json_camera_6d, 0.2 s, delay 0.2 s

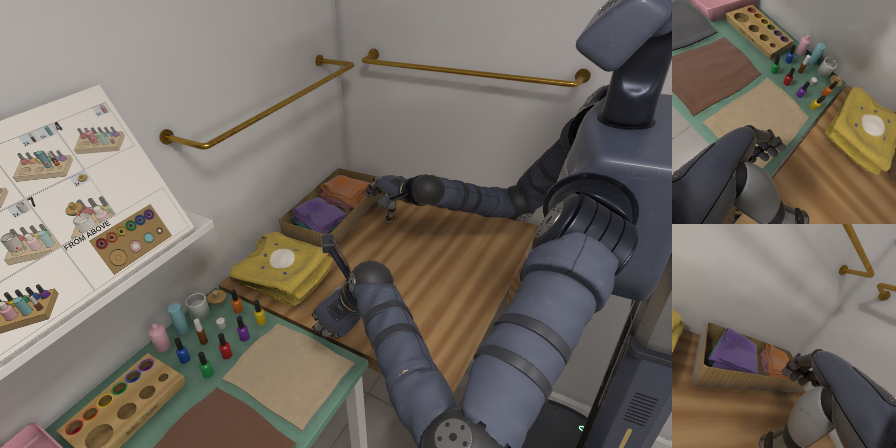R 121 -48 1282, -17 56 81, -44 -78 45, 80, tips 15 0 125, 21 94 125, 4 94 125, -12 95 122, -28 96 107. L 8 164 978, 20 6 98, 76 -65 -11, 80, tips 15 1 125, 21 -94 125, 4 -95 125, -12 -95 121, -28 -96 107. Base. Camera 858, -8 -81 -58
{"right": {"position": [0.121, -0.048, 1.282], "rotation": [-0.885, 0.281, -0.371, -0.435, -0.783, 0.445], "gripper": 0.080, "thumb": [0.015, 0.000, 0.125], "index": [0.021, 0.094, 0.125], "middle": [0.004, 0.094, 0.125], "ring": [-0.012, 0.095, 0.122], "little": [-0.028, 0.096, 0.107]}, "left": {"position": [0.008, 0.164, 0.978], "rotation": [-0.625, -0.761, 0.173, 0.755, -0.646, -0.115], "gripper": 0.080, "thumb": [0.015, 0.001, 0.125], "index": [0.021, -0.094, 0.125], "middle": [0.004, -0.095, 0.125], "ring": [-0.012, -0.095, 0.121], "little": [-0.028, -0.096, 0.107]}, "base": [0.000, 0.000, 0.000]}

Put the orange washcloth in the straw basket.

{"right": {"position": [0.152, -0.028, 1.252], "rotation": [-0.892, 0.252, -0.376, -0.405, -0.814, 0.415], "gripper": 0.079, "thumb": [0.015, 0.000, 0.125], "index": [0.021, 0.094, 0.126], "middle": [0.004, 0.094, 0.125], "ring": [-0.012, 0.094, 0.122], "little": [-0.027, 0.096, 0.107]}, "left": {"position": [0.011, 0.163, 0.974], "rotation": [-0.624, -0.762, 0.174, 0.755, -0.645, -0.115], "gripper": 0.080, "thumb": [0.015, 0.000, 0.124], "index": [0.021, -0.095, 0.125], "middle": [0.004, -0.095, 0.125], "ring": [-0.012, -0.095, 0.121], "little": [-0.027, -0.096, 0.107]}, "base": [0.000, 0.000, 0.000]}
